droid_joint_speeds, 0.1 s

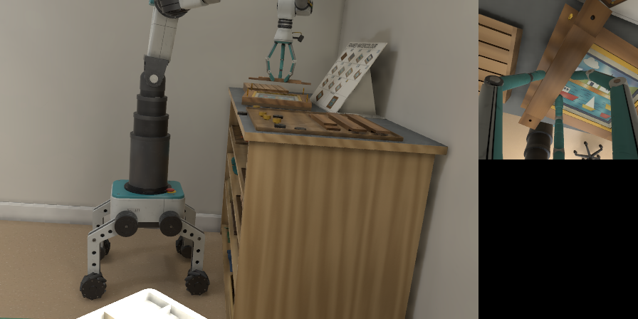R joints 114 28 -110 96 -76 78 -6, 521 -34 893, 0 -1 -100, -36 -93 1, 48, tips 0 -31 200, 25 16 200, -25 16 200. Torso joints 270. Base. Camera -105 -1951 1016, 24 94 -23, 97 -22 8

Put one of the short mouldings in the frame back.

[-0.03, -0.04, 0.01, 0.01, -0.05, -0.05, -0.03, 0.81, 0.000, 0.000, 0.000, 0.000, 0.000, 0.000, 0.000, 0.000, 0.000, 0.000, 0.000, 0.000, 0.00]
